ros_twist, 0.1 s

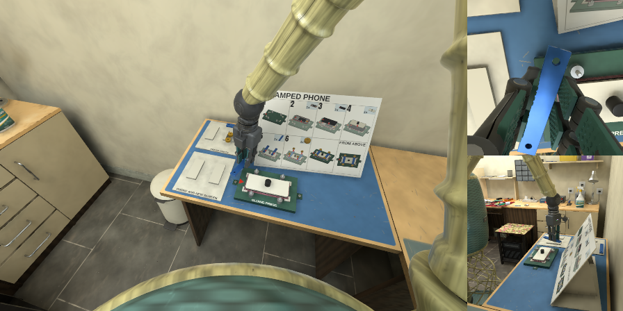R 628 -45 96, 1 0 -100, -61 -79 0, 22. Base. Head 0 46. Camera 131 0 623, 70 0 -72, 0 -100 0

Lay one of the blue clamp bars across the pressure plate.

twist: {linear: {x: -0.096, y: -0.082, z: -0.059}, angular: {x: 0.01, y: 0.00, z: 1.07}}
gripper: {position: 0.012}
cmd_vel: {linear: {x: 0.000, y: 0.000}, angular: {z: 0.00}}
head: {pan: 0.00, tilt: 0.00}
